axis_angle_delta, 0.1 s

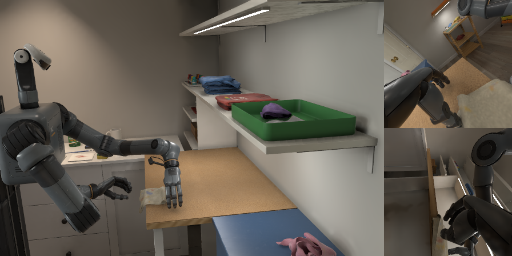R 359 152 848, 88 -9 -47, 36 77 52, 18, tips 16 29 124, 25 64 124, 6 64 125, -14 64 121. L 544 16 851, 1 -9 -100, 3 100 -9, 80, tips 16 2 124, 28 -94 125, 6 -95 125, -17 -95 121. Base. Camera 420 -1340 1463, 16 96 -22, 98 -17 -4

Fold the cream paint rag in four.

right position: 0.0 0.0 0.0; gripper: 1.8; thumb: 0.0 0.0 0.0; index: 0.0 0.0 0.0; middle: 0.0 0.1 -0.1; ring: 0.0 0.0 0.0
left position: -0.2 -0.1 -0.2; rotation: -0.76 0.61 0.21 0.5; gripper: 7.6; thumb: 0.2 -0.4 0.1; index: 0.0 0.1 0.0; middle: 0.0 0.0 0.0; ring: 0.0 0.0 0.0
base: 0.0 0.0 0.0
